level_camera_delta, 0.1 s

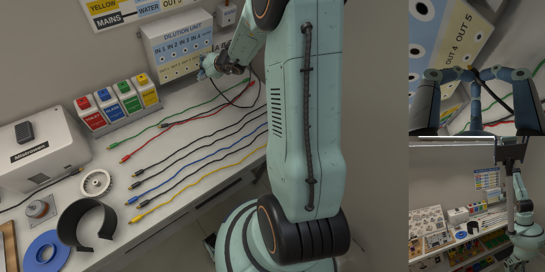R -5 554 677, -42 66 62, 38 75 -55, 12, tips 0 -13 131, 13 6 132, -14 6 132. Base. Head -32 58. Camera 695, 0 85 53, 100 0 0

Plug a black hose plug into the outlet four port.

R493510510500503500488t500500500i487498491m513498491 B500500500
